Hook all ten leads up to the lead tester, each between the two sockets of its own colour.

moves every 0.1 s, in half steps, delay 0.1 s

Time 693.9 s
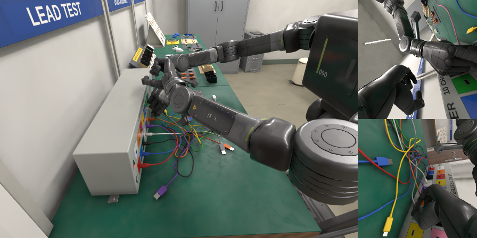C534 R472599406441580497505500400000t524545604i519552605m507545563r490543556l478542551e558559479 L471555400409498541459522411010t517471607i517435608m506457574r490460566l478461559e554551298

Rt494494500i499503501m500500506r500498505l500499504
Rt494487503i498510503m500499506r500498508l500499505
Rt493486504i498509503m500500505r500499507l500499504
Rt494485504l500500502
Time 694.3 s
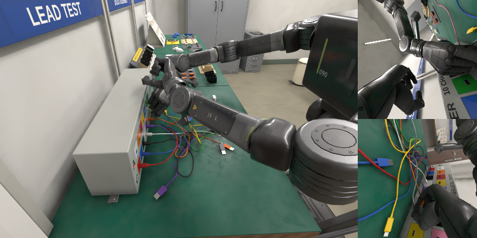C534 R473599406441581497505500400000t521542603i519556606m507544568r490540561l478540555e558559480 L471555400409498541459522411010t517471607i517435608m506457574r490460566l478461559e554551298

Rt495485504m500500502r500500502l501500502
Rt495485504m500500502
Rt495486505m500500502l500500502
Rt495487505m500500502l500500501
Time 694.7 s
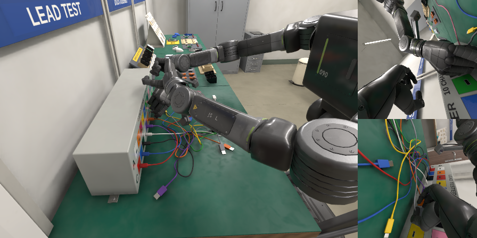C534 R473599405441581497505500400002t519535603i518561608m507543572r490540566l479540558e558559480 L471555400409498541459522411010t517471607i517435608m506457574r490460566l478461559e554551298

R497494509t494488504
R500490508l501499501
R505484509
R507476510500504500500t496493502
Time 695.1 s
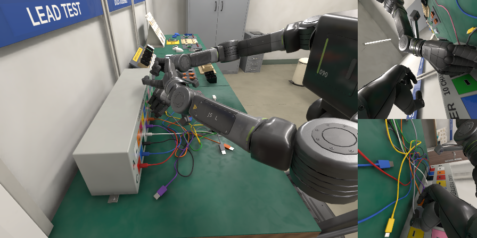C534 R474599406441581497505500400008t517529606i518562608m507543573r490540566l479539559e558559480 L471556400409498541459522411010t517471607i517435608m506457574r490460566l478461559e554551298

R510472512500508500500t496495501
R510476512499512498500t497498499
R512484511501512496500
R512488511500514494500
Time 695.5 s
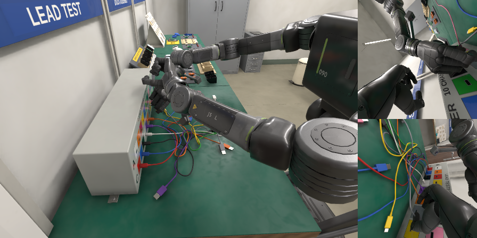C534 R475595408442581500500500400013t514524607i518562608m507543574r490540566l479539560e559557483 L471555400409498542459522411010t517471607i517435608m506457574r490460566l478461559e554551298

R510488512500514494500t501499500
R512488513501514496500
R512488513499514496500t502499501
R512488511499514496500
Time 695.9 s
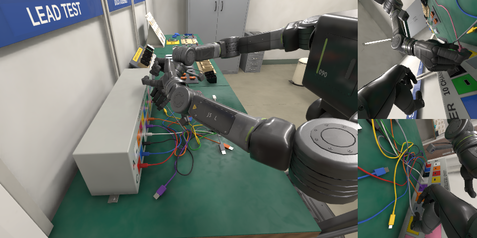C534 R477594410445583505491500400013t515524606i518562608m507543574r490540566l479539560e560556485 L471556400409498541459522411010t517471607i517435608m506457574r490460566l478461559e554551298

R510488512500512494500t502499500
R509488510500512494500
R507492508
R505496503499504498500
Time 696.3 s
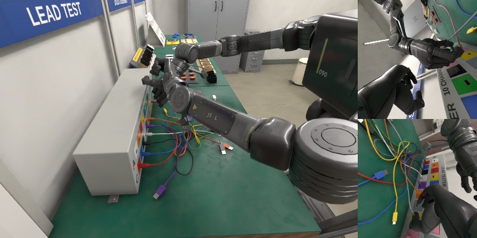C534 R479592413449585510482500402013t517524606i518562608m507543574r490540566l479539560e561555487 L471556400409498541459522411010t517471607i517435608m506457574r490460566l478461559e554551298

hold
hold
hold
hold
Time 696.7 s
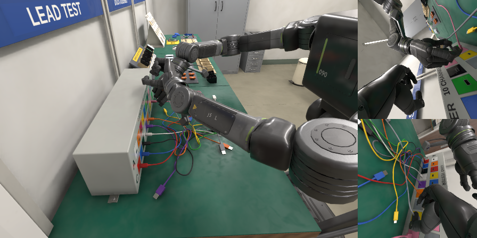C534 R480592414450586510480500402014t517524606i518562608m507543574r490540566l479539560e561554487 L471556400409498541459522411010t517471607i517435608m506457574r490460566l478461559e554551298

hold
hold
hold
hold
Rt499500500
R502496499
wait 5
Rt500499501
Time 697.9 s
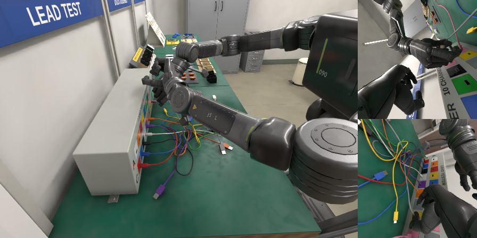C534 R480592414450586510480500402013t517524606i518562608m507543574r490540566l479539560e561554487 L471556400409498541459522411010t517471607i517435608m506457574r490460566l478461559e554551298

hold
Rt501499500
hold
hold
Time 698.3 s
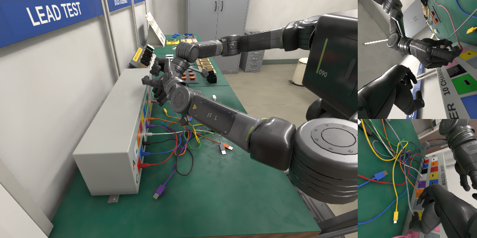C534 R480592414450586510480500402014t518524606i518562608m507543574r490540566l479539560e561554487 L471556400409498541459522411010t517471607i517435608m506457574r490460566l478461559e554551298

hold
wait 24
Rt499500500
hold
hold
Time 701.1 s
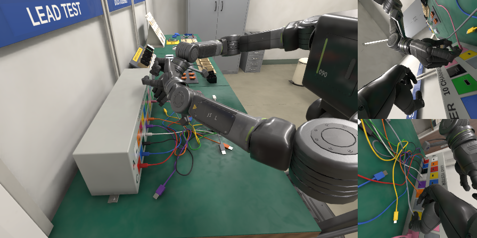C534 R480592414450586510480500402014t518524606i518562608m507543574r490540566l479539560e561554487 L471556400409498541459522411010t517471607i517435608m506457574r490460566l478461559e554551298

hold
Rt500499500
hold
hold
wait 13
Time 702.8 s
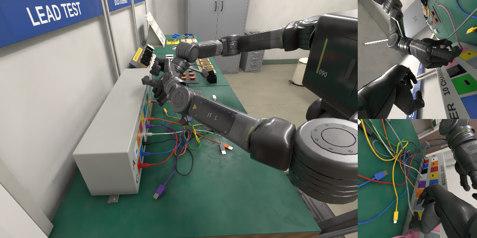C534 R480592414450586510480500402014t518523606i518562608m507543574r490540566l479539560e561554487 L471556400409498541459522411010t517471607i517435608m506457574r490460566l478461559e554551298

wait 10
R511500501500508500500e502494506
R520500504500516500500
R526502505499520498500
R526500505499522498500
